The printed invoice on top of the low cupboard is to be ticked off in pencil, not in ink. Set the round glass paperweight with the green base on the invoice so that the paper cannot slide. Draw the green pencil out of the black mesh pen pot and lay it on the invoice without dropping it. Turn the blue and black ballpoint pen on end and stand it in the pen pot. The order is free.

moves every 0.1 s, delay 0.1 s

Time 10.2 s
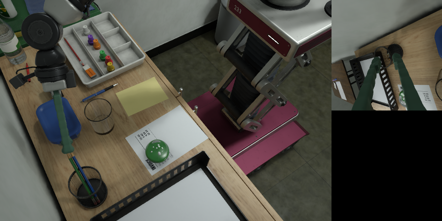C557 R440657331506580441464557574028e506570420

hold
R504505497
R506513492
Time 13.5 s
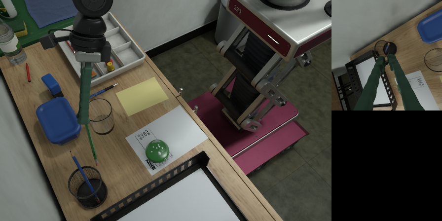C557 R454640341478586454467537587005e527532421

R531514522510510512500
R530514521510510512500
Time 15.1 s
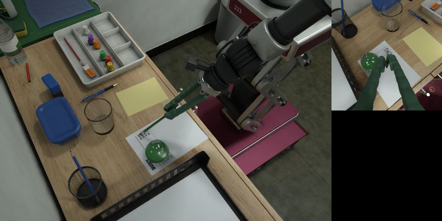C557 R502669362436576494491500600005e597545372

R521525502
R518527502
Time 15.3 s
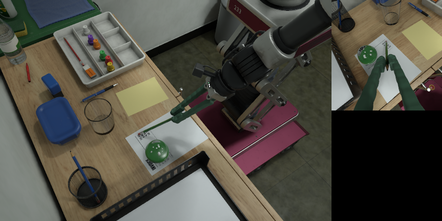C557 R507674362436576494491500600005e599549369

R515528502
R513529502
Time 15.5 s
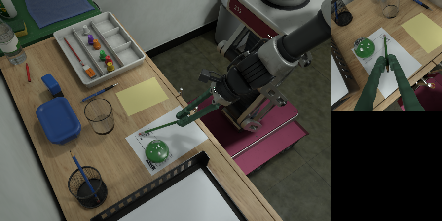C557 R510680363436576494491500600005e601554367

R510525501
R507518501
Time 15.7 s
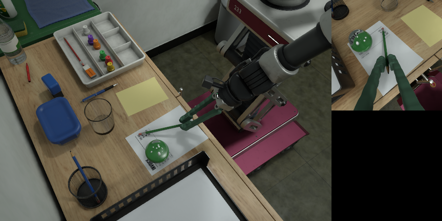C557 R513686363436576494491500600005e602559365

R505511501
hold
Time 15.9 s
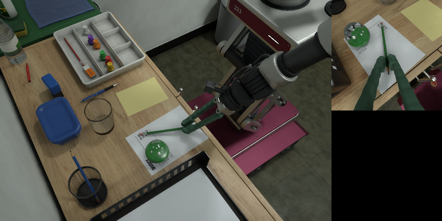C557 R514690363436576494491500600005e602563364

hold
hold
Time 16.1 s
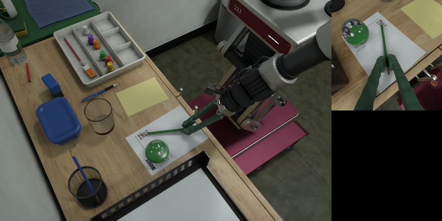C557 R515692363436576494491500600005e601564363

R501500501
R501502500
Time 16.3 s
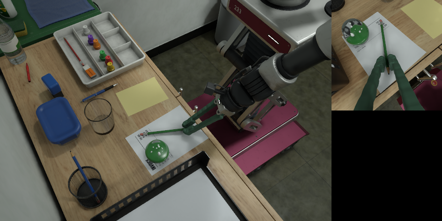C557 R515692363436577494491500600005e601564363

R501504500
R501505501
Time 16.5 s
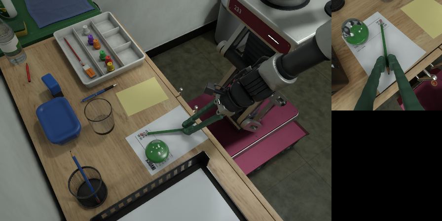C557 R515692363436577494491500600005e601564363

R501505501
R501505500
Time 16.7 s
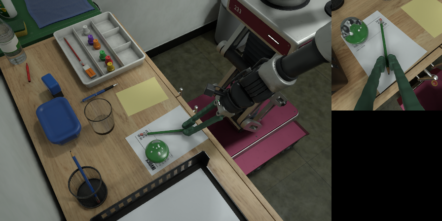C557 R515694363436576494491500600005e601565363

R501505500
R501499501
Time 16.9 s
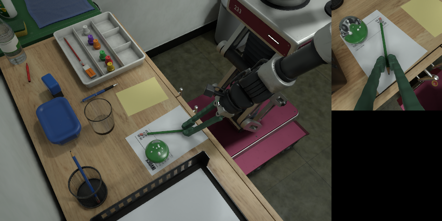C557 R515694363436576494491500600005e601566363

hold
hold
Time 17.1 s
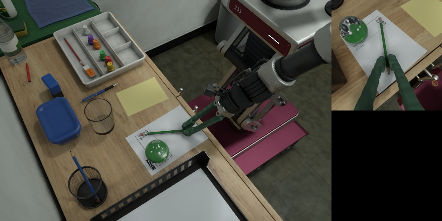C557 R515694363436576494491500600005e601566363

hold
hold
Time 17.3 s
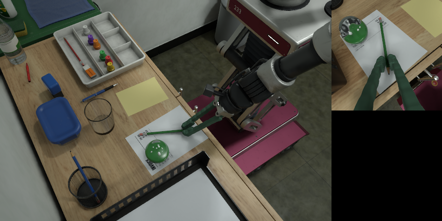C557 R515694363436577494491500600005e600566363

R501499500
R501499500500500500514
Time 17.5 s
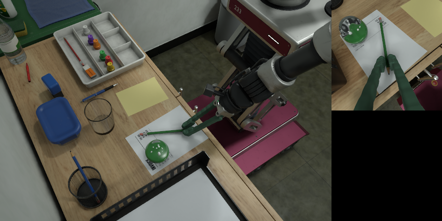C557 R515694363436577494491500600005e600566363

hold
hold
